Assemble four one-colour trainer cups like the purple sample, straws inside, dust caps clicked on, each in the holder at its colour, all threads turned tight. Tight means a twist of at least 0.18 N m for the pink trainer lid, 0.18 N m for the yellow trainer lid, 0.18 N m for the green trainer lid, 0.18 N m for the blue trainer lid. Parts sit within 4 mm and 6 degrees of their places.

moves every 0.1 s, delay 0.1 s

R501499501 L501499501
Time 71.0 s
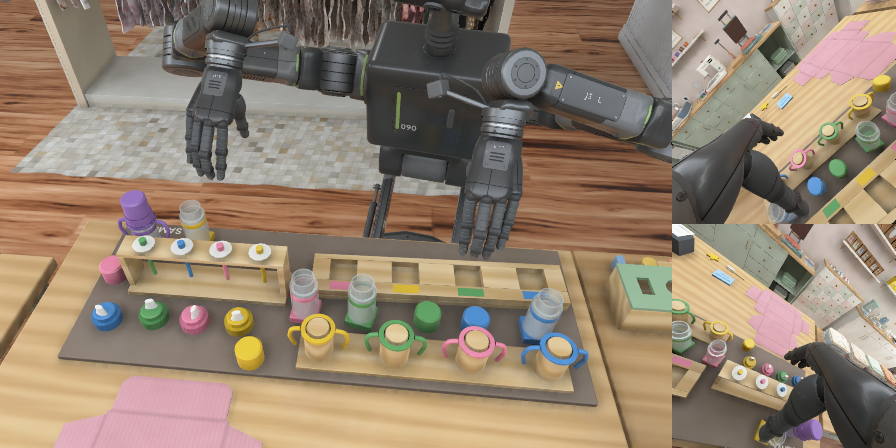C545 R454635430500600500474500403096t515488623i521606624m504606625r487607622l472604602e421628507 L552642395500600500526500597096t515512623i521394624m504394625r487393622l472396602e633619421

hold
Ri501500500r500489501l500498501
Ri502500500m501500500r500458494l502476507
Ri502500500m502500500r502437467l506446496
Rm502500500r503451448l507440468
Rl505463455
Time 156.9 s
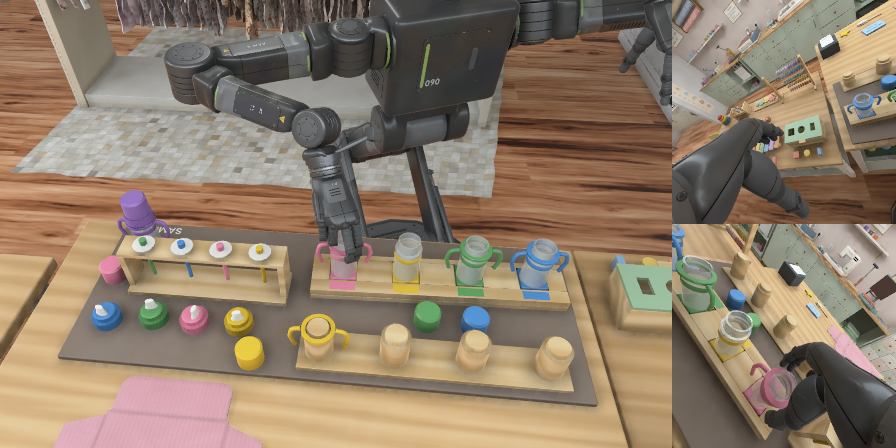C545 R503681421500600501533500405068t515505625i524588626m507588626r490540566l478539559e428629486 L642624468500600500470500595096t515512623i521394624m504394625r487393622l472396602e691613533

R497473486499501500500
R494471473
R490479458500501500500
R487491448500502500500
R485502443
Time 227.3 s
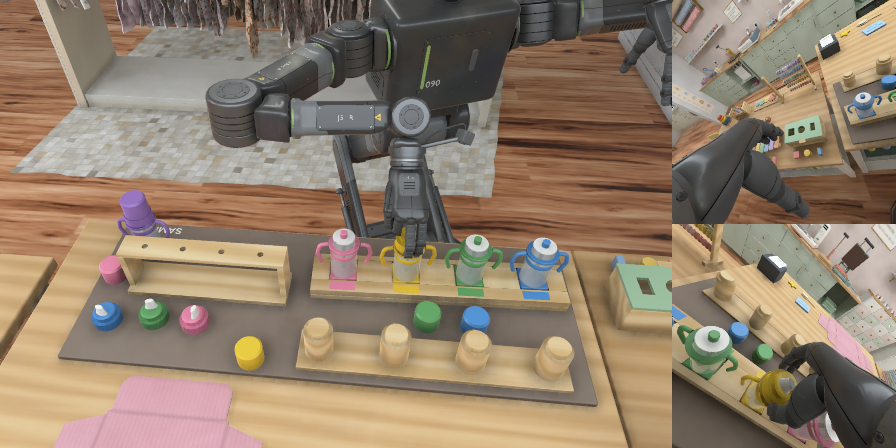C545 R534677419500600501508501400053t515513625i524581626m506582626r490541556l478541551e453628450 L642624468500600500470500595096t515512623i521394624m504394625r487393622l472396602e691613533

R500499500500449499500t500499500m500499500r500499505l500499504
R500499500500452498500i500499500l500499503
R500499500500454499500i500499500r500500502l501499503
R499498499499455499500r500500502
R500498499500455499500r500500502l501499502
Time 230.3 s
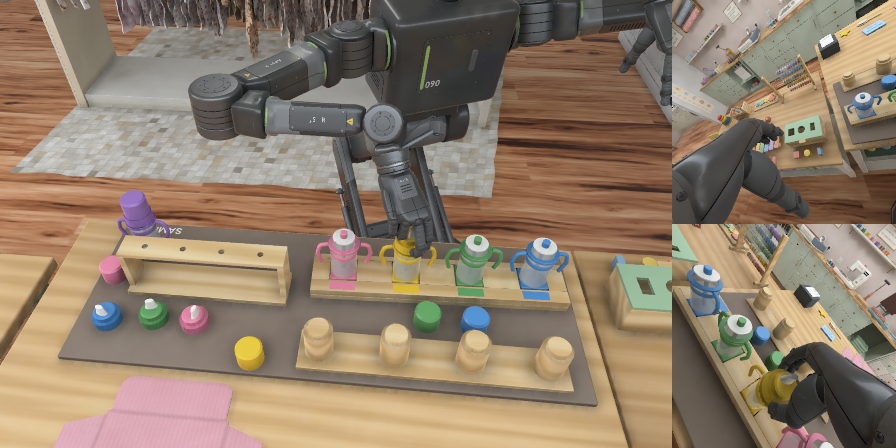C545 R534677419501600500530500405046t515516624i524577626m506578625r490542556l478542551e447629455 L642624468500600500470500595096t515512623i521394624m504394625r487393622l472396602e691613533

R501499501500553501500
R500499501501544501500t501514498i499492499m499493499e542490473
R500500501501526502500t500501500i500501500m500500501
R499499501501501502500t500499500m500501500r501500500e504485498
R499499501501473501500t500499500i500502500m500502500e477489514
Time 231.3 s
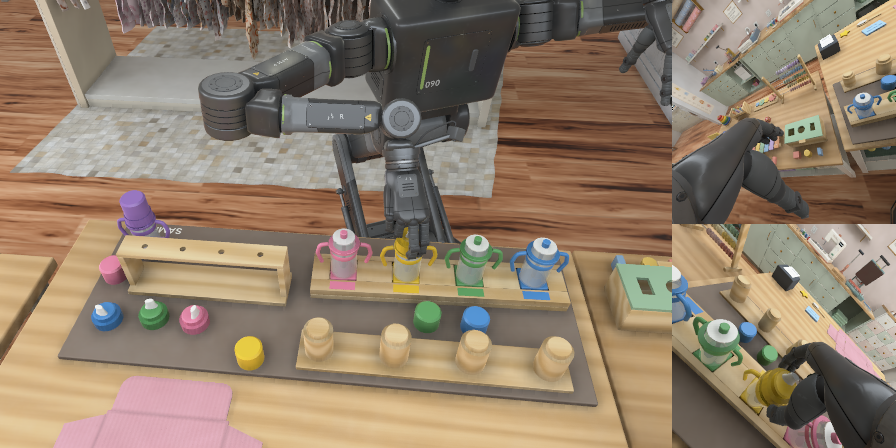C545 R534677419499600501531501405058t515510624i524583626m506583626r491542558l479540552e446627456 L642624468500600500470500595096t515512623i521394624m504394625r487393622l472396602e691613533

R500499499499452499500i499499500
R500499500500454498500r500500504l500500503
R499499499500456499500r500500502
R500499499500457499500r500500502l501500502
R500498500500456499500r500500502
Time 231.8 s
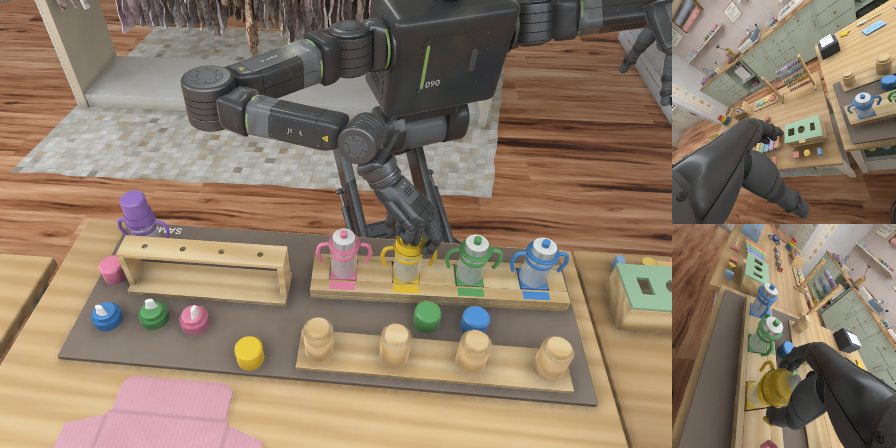C545 R533677419499600500587501451058t515510624i523583626m506584626r490540564l478539557e441628462 L642624468500600500470500595096t515512623i521394624m504394625r487393622l472396602e691613533

R500499500500454499500l500500502e514500484
R500499500500451500500
R501499500500449500500
R501499501500457500500t500506500i500495500m500494500
R501499501500473499500t500511500i500489500m500488500
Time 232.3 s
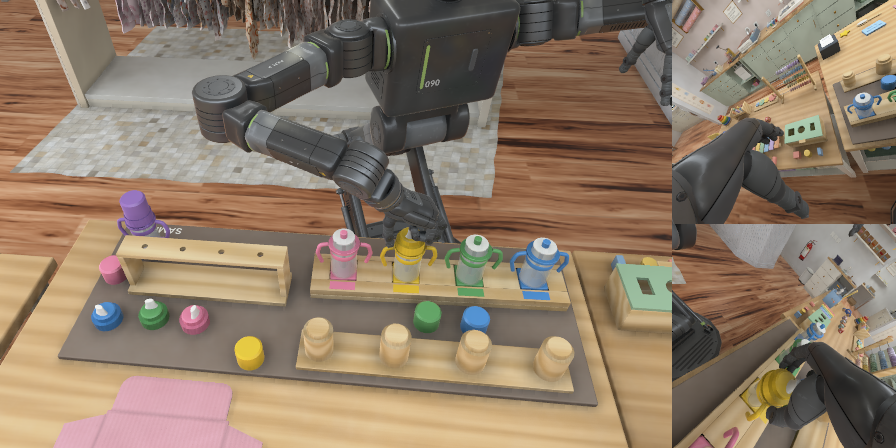C545 R533677419500600500595501531058t515510624i523583626m506583626r490540566l478539560e449629453 L642624468500600500470500595096t515512623i521394624m504394625r487393622l472396602e691613533

R500499501500499500500t500512500i500488500m500488500
R499499501500526501500t500506499i500498499m500498498e484496514
R498500501500543501500t502522496i499494499m500493497r500500497l501501498
R498500501500548500500t504536490i498486496m499486494
R499499501500548499500t504537489i498482496m499482494r500500497l501501497
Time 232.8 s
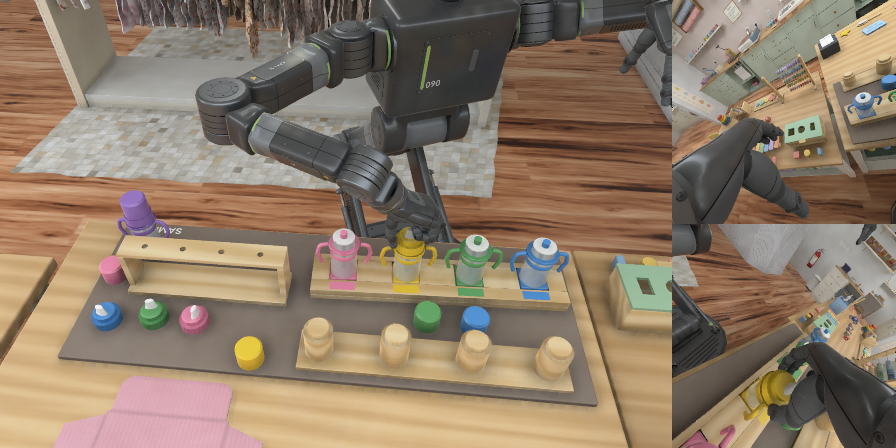C545 R534677419499600500599501514047t515516624i524578626m506578625r490541565l479539559e445629457 L642625468500600500470500595096t515512623i521394624m504394625r487393622l472396602e691613533

R500499501499546499500t504538488i498478495m499479493r500500497
R501499501499544500500m500479494r500500497l500500498e490494512
R501499501500544500500r500500497l500500498
R500500501500543500500r500500497l500500498
R500500500500545500500
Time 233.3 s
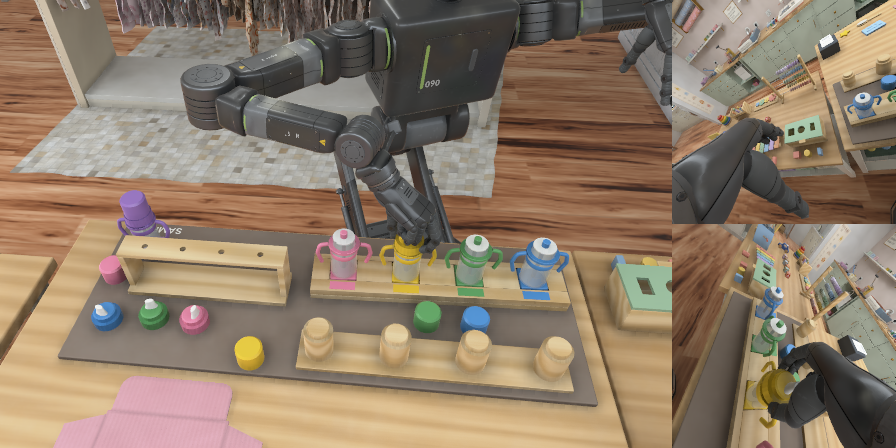C545 R534677419499600500579501439045t515517624i524577625m506577625r490540560l479540555e441627462 L642624468500600500470500595096t515512623i521394624m504394625r487393622l472396602e691613533

R500499500500545500500r500501497l500501498
R500499500499539500500
R500499500499529500500e516495483
R501499500500522500500r499501499l500501498
R500499500500520500500
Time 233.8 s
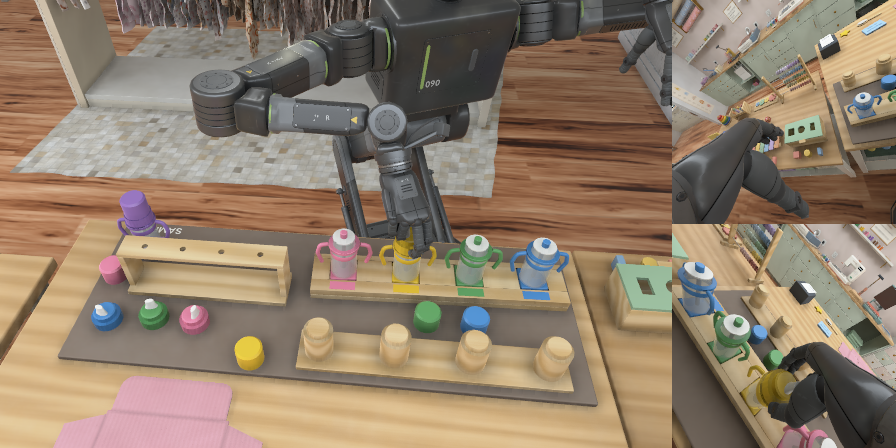C545 R534677419500600500530500405045t515517624i524577625m506577625r490541557l478541553e447626455 L642624468500600500470500595096t515512623i521394624m504394625r487393622l472396602e691613533

R500499500500520500500
R500499500500520501500r500501499
R500499500500519501500
R500499501500519500500
R500499501500520500500
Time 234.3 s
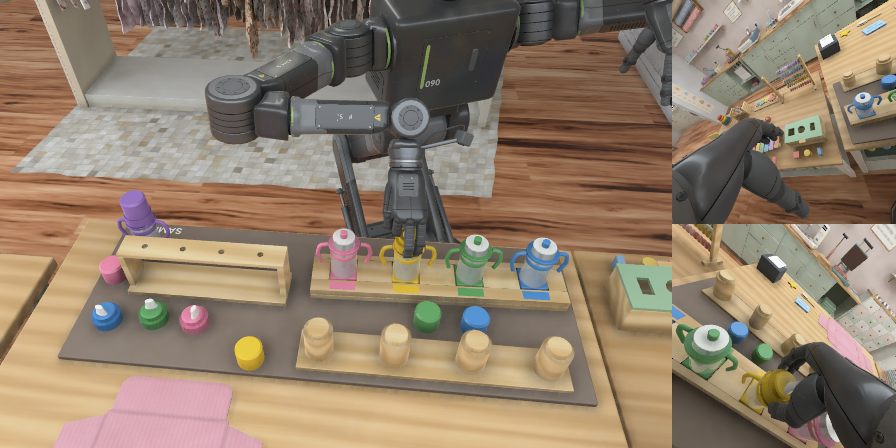C545 R534677419500600500495500400045t515517624i524577625m506577625r490543556l478542551e455626448 L642625468500600500470500595096t515512623i521394624m504394625r487393622l472396602e691613533

R500499501500520500500e520496487
R500499501500520501500
R500499501500520501500
R500499501500498500500t509539488
R499499501
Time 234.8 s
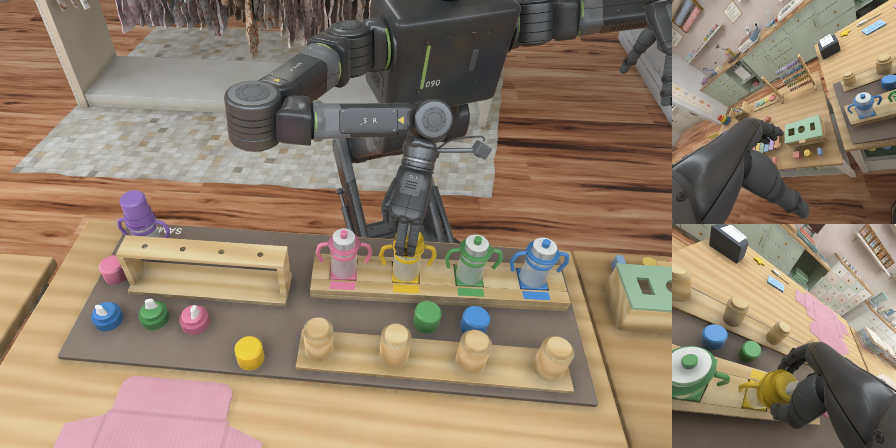C545 R534677419500600500462500408045t510517624i525576625m507578626r490543556l478542551e465625442 L642625468500600500470500595096t515512623i521394624m504394625r487393622l472396602e691613533

hold
hold
hold
R500499500500507500500
R500499501500513500500t508540487
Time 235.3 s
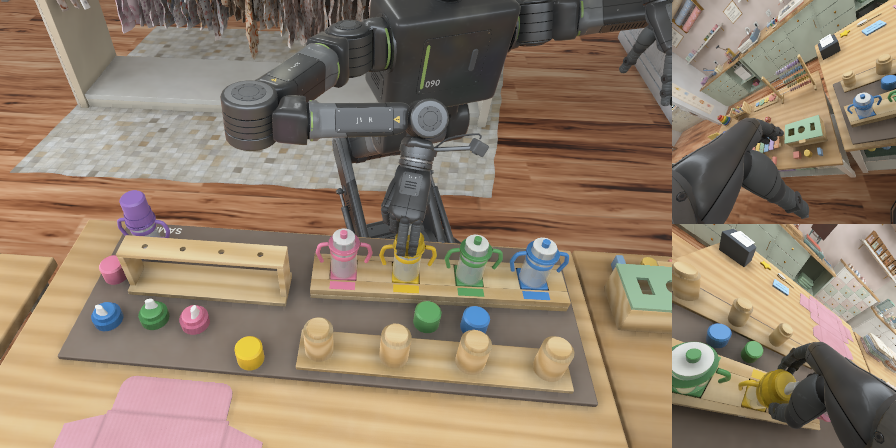C545 R534677419500600500470500405045t514516624i525576625m506577626r490543556l478542551e463625443 L642625468500600500470500595096t515512623i521394624m504394625r487393622l472396602e691613533

R500499501500511500500
hold
Rt512539487
hold
hold
Rt507521496i498490498m499489497
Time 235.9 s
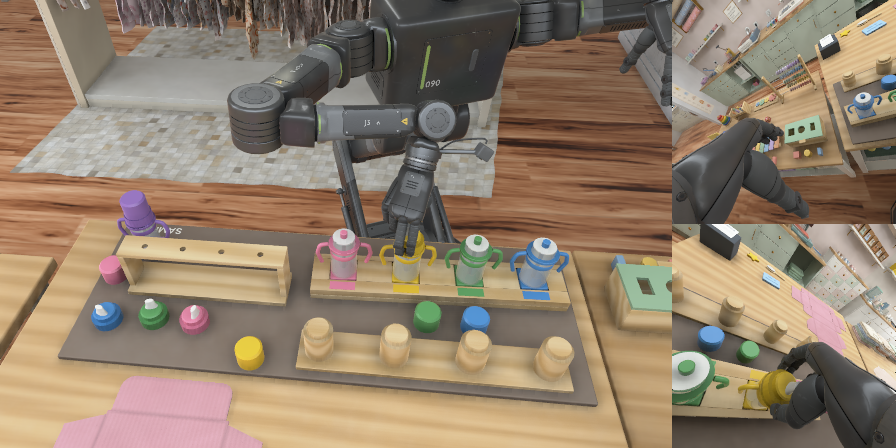C545 R534677419500600500460500408046t511516624i525576625m507578626r490543556l478542551e465625441 L642625468500600500470500595096t515512623i521394624m504394625r487393622l472396602e691613533

Rt499500500i500499500m500499500
Rt500499500i500501500m500501500
Rt500499500i500502500m500501500
Rt501499500i500502500m500502500
Rt501498500i500503500m500502500
Rt502492500i499508500m500508500r500500503l500499503
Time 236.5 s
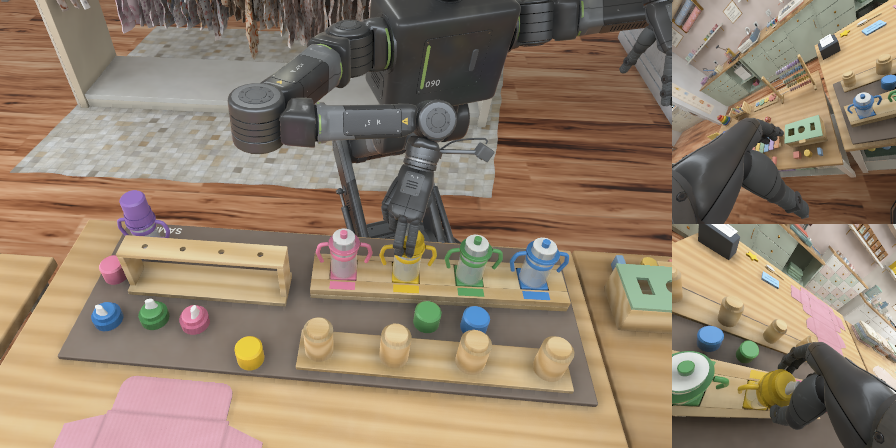C545 R534677419500600500459500409051t511513624i525579625m507580626r490543556l478542551e465625441 L642625468500600500470500595096t515512623i521394624m504394625r487393622l472396602e691613533

Rt503494500m499507500r500499504
Rt503497500i499504500m499504500r500498507l501498506
Rt502501500i499499500m499499499l500499503
R499495500m500498499r500501503l500500503
R499487500t501501500m500498500r500500502l500500502e501489501
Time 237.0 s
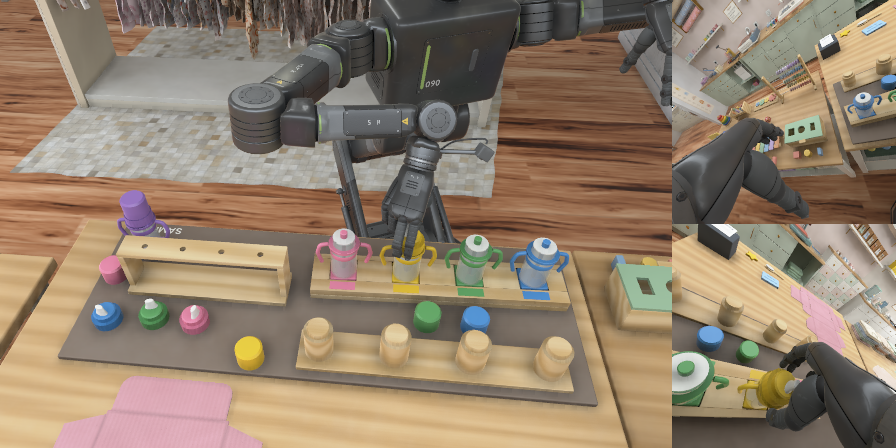C545 R534677419500600500459500409062t514508624i524585625m506586625r490541563l478540556e465625441 L642625468500600500470500595096t515512623i521394624m504394625r487393622l472396602e691613533

R495475499500497500500t501499500i500502500m500501500r500500502e493482506
R488464498500492500500i500502500r500499502e482480514
R475463495500488500500l501500501
R461471492500486500500t500499500
R449481489500485500500
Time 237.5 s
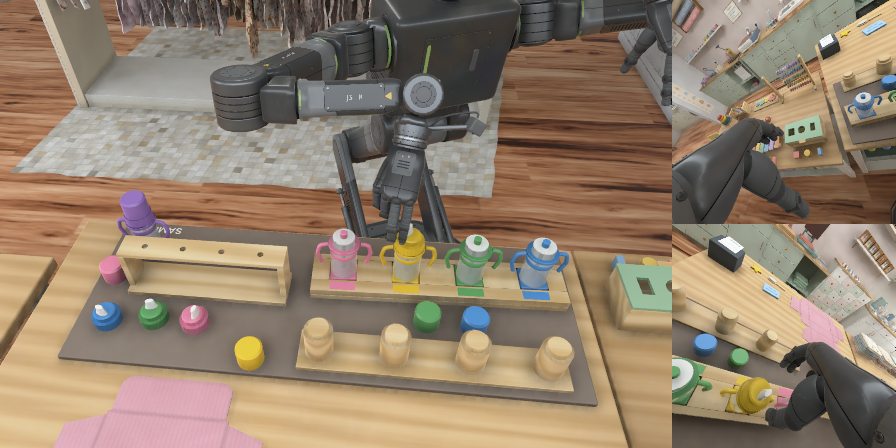C545 R525662417500600500472500404064t515508624i523586625m506586625r490540566l479540559e453619451 L642625468500600500470500595096t515512623i521394624m504394625r487393622l472396602e691613533

R444489488500484499500l500499501
R443496487499484499500
R443501487499484500500
R444505487500484501500
R445507487500484501500
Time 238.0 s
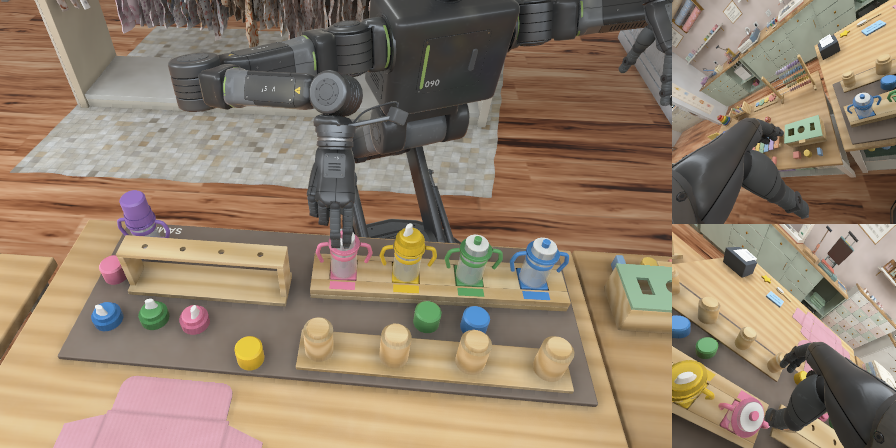C545 R499660411501600500497500400064t515507624i523586625m506587625r490540566l478539560e434626473 L642624468500600500470500595096t515512623i521394624m504394625r487393622l472396602e691613533

R444509486500484500500
R444510486499484500500
R445511487499484500500
R446512487499484500500e495508519
R445514487500484500500
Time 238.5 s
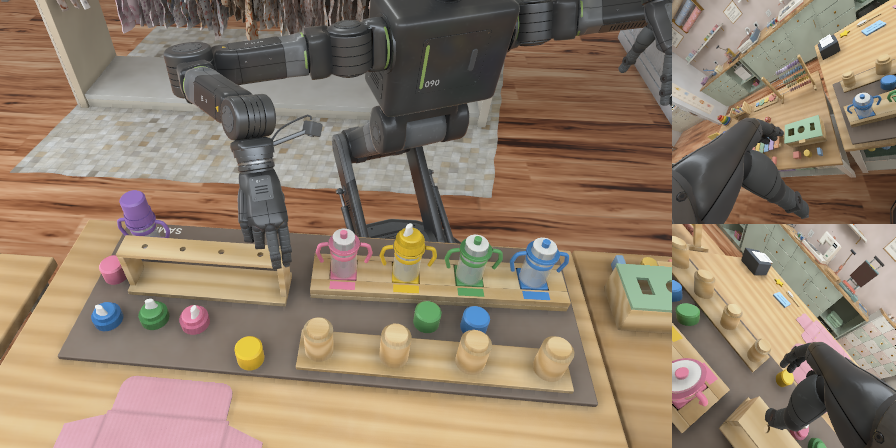C545 R468667403501600500528500404064t515507624i523586625m506587625r490540566l478539560e425631494 L642624468500600500470500595096t515512623i521394624m504394625r487393622l472396602e691614533

R447515487500484501500
R448517487499484501500
R449521487499484501500
R451526488500484501500
R457531489500485501500
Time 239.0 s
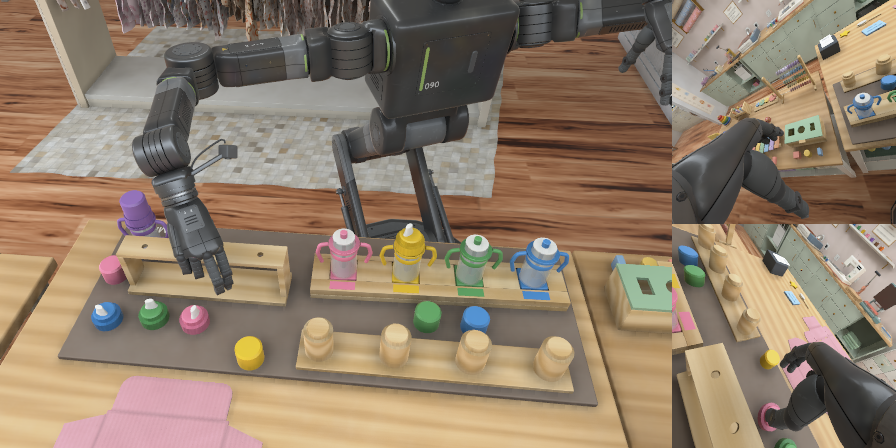C545 R444675397501600500551500414064t515507624i523587625m506587625r490540566l478539560e426632494 L642624468500600500470500595096t515512623i521394624m504394625r487393622l472396602e691614532

R467533492499487501500
R481529495499490501500
R492521498499494501500
R499511500500497500500
R501503501500499500500
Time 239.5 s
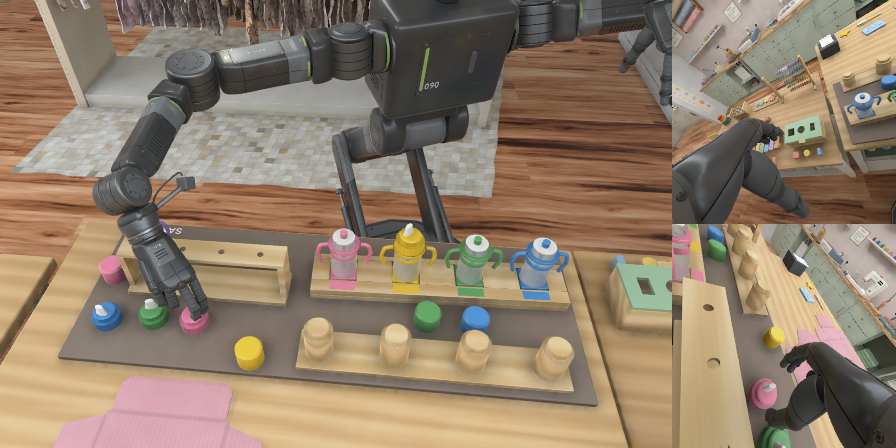C545 R432690394500600500565500424064t515507624i523587625m506587625r490540566l478539560e428632484 L642624468500600500470500595096t515512623i521394624m504394625r487393622l472396602e691614533

hold
hold
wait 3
R502498500
hold
hold
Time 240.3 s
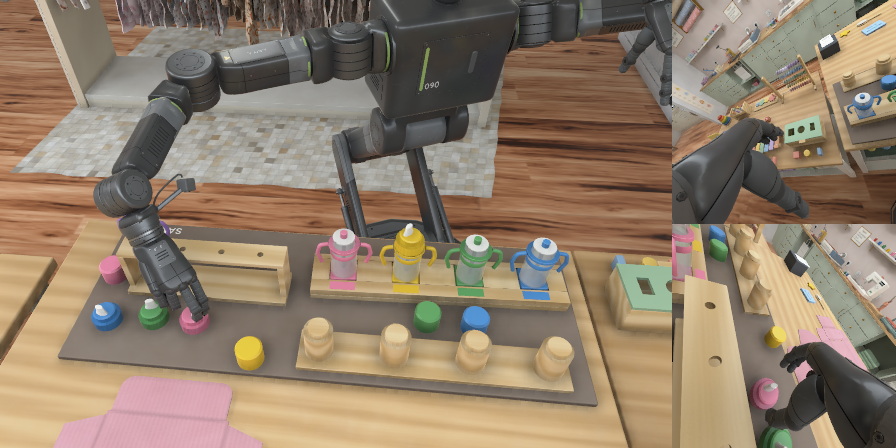C545 R432690394500600500566500424064t515507624i523587625m506587625r490540566l478539560e428632484 L642624468500600500470500595096t515512623i521394624m504394625r487393622l472396602e691614532

hold
R501506500
R501514500
R501524500
R500528500
R500525500
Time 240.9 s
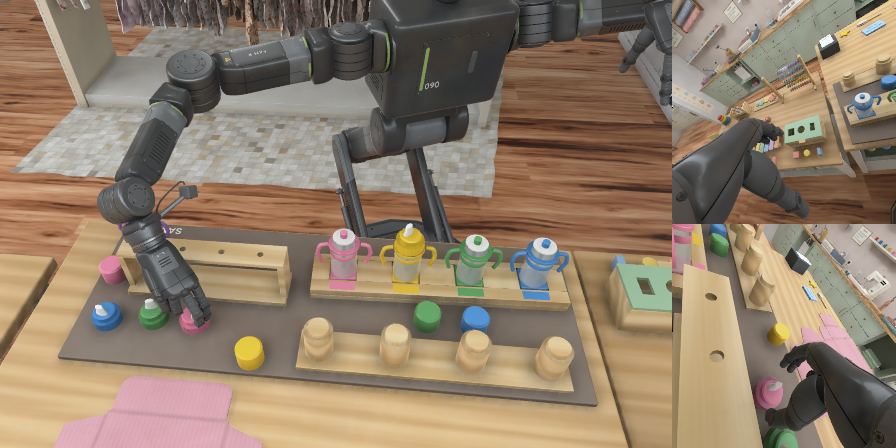C545 R432696394500600500566500424064t515507624i523587625m506587625r490540566l478539560e429632483 L642624468500600500470500595096t515512623i521394624m504394625r487393622l472396602e691614532

R501517500t500503500i500497500m500497500
R501509501t500509500i500492500m500492500
R501503501t500512500i500488500m500488500
Rt500501500i500499500m500499500
Rt501510499i500497500m500496499r500500499l500500499
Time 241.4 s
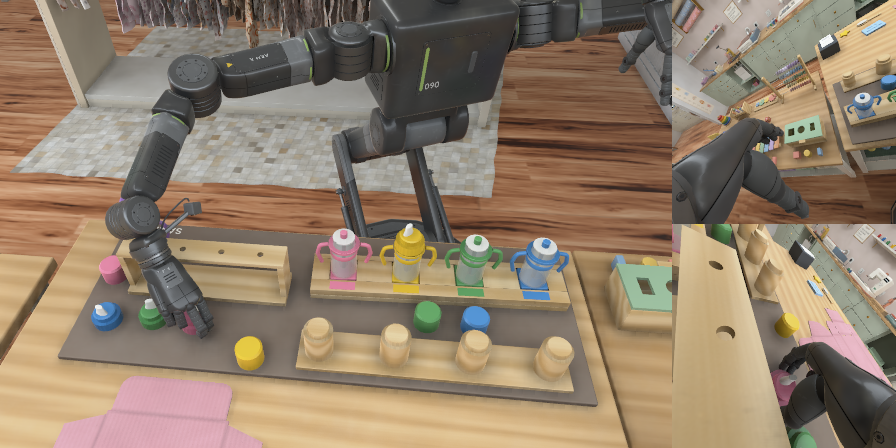C545 R432704394500600500566500424049t515514624i524578626m506579625r490540566l478539560e430633481 L642624468500600500470500595096t515512623i521394624m504394625r487393622l472396602e691614532

R501499500500499501500t502525495i499490498m500490497r500500497l501500497
Rt503538489i499482496m500482495
Ri498482496r500500497l501501497
R501496500t503537488i498479496m499479494r500500497l501501497
R501491501500499500500
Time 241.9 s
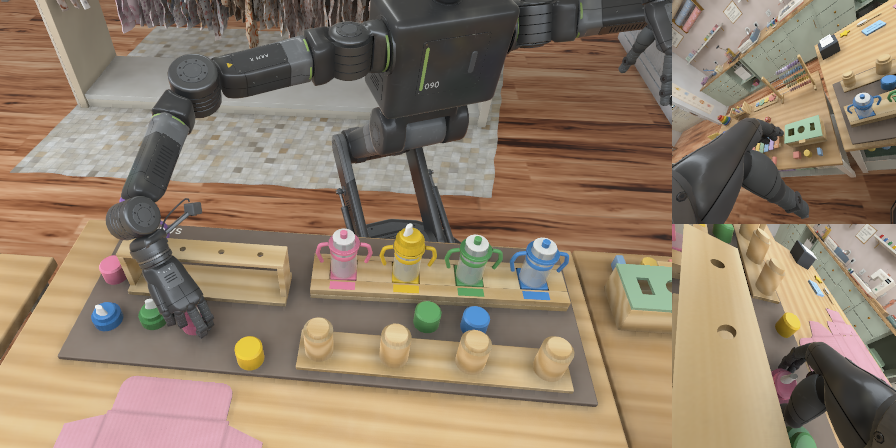C545 R432704393499600500566501425045t515518624i524578625m506579625r490540562l479539556e430633481 L642624468500600500470500595096t515512623i521394624m504394625r487393622l472396602e691614532

R502482501499496500500i498480496r500500497l500500498
R503471502499492501500t503536489i498481496m500481495l500500498
R507461504499488502500t503534490i498482496m501482495r500501497l500500498
R514453506499485503500t502532491i498484497m501484496l500501498
R522451509499482503500t502530492i498485497m500485496
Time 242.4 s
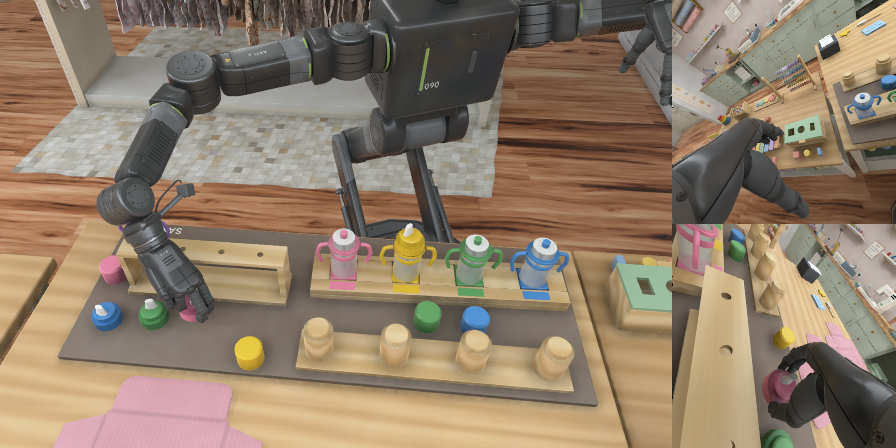C545 R434692394498600498575501434045t515517624i524577625m506578625r490541558l479540553e429632483 L642624468500600500470500595096t515512623i521394624m504394625r487393622l472396602e691614532

R530454512498481503500t502528493r500501499
R536461515498482503500t502527494i498486498m500486497l500501499
R542467517498482502500t502526494r499501499
R546473519498482502500r499501499
R548479520498482502500
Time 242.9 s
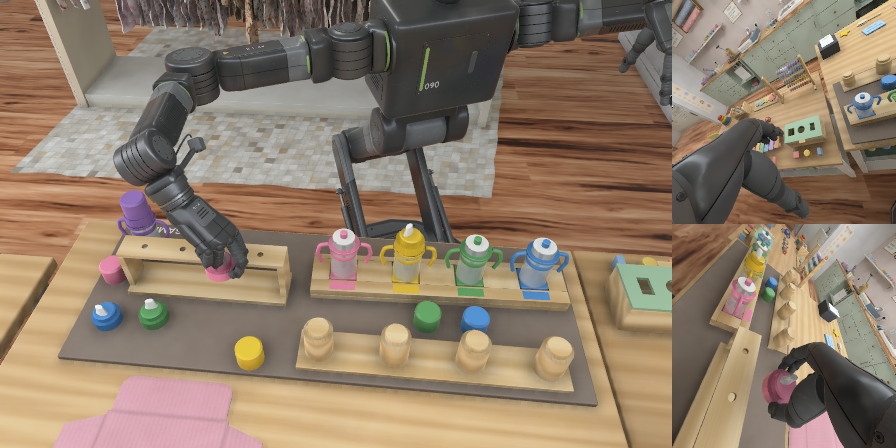C545 R451671401494600493592503461046t515517624i524577625m506578625r490542556l478541551e428631486 L642624468500600500470500595096t515512623i521394624m504394625r487393622l472396602e691614532

R550484521498482502500t502529493m500485496r500501499
R552488521498482501500t503530492i498485497
R553492522498481501500t503531492m500484496
R553495522498481501500i498484497
R551497521497482501500
